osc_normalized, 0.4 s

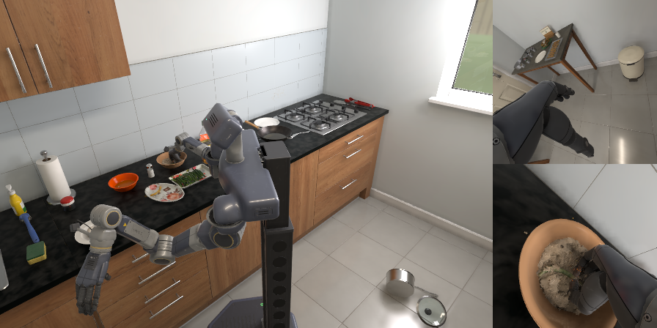R 369 -785 5, 0 -1 -100, 59 -81 1, 0, tips 18 35 106, 19 54 108, 7 45 64, -10 42 58, -22 41 52. L 497 313 191, 2 -2 -100, -36 -93 1, 96, tips 15 12 123, 21 -106 124, 4 -106 125, -13 -107 122, -28 -104 102. Base. Camera 86 1003 982, -8 -86 -50, -99 12 -4

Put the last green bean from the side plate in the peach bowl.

[0.016, -0.022, -0.007, 0.000, 0.000, 0.000, 1.00, 0.000, 0.000, 0.000, 0.000, 0.000, 0.000, 0.000, 0.000, 0.000, 0.000, 0.000, 0.000, 0.000, 0.000, 0.000, 0.000, 0.000, 0.000, 0.000, 0.000, 0.000, -1.00, 0.000, 0.000, 0.000, 0.000, 0.000, 0.000, 0.000, 0.000, 0.000, 0.000, 0.000, 0.000, 0.000, 0.000, 0.000, 0.000, 0.000, 0.000]
